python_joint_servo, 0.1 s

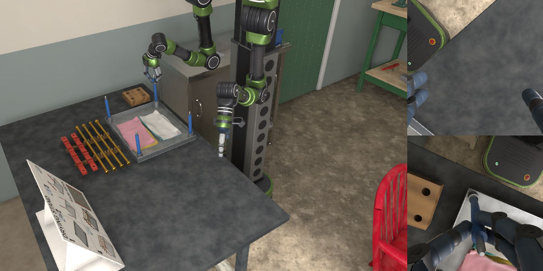R joints 1 -16 142 -33 -104 -133, 339 -277 968, -3 5 -100, -46 89 6, 3, tips 0 -11 145, 12 9 147, -12 11 146. L joints 24 -13 137 -13 -86 -163, 369 375 962, 1 0 -100, 71 70 0, 113, tips 0 66 146, 12 -64 146, -12 -64 147. Torso joints 654. Base. Camera 1122 1303 1918, -46 -65 -61, -82 58 0
right.servo_j([0.023, -0.283, 2.479, -0.569, -1.810, -2.323])
right.gripper.move(0.003)
right.move_thumb(0.000, -0.011, 0.145)
right.move_index(0.012, 0.009, 0.147)
right.move_middle(-0.012, 0.011, 0.146)
left.servo_j([0.418, -0.219, 2.394, -0.227, -1.509, -2.839])
left.gripper.move(0.113)
left.move_thumb(0.000, 0.066, 0.146)
left.move_index(0.012, -0.064, 0.146)
left.move_middle(-0.012, -0.064, 0.147)
torso.move(0.654)
base.move(0.000, 0.000, 0.000)

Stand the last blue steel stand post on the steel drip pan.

right.servo_j([0.029, -0.291, 2.461, -0.560, -1.791, -2.314])
right.gripper.move(0.000)
right.move_thumb(0.000, 0.002, 0.139)
right.move_index(0.012, -0.002, 0.142)
right.move_middle(-0.012, -0.002, 0.140)
left.move_thumb(0.000, 0.065, 0.146)
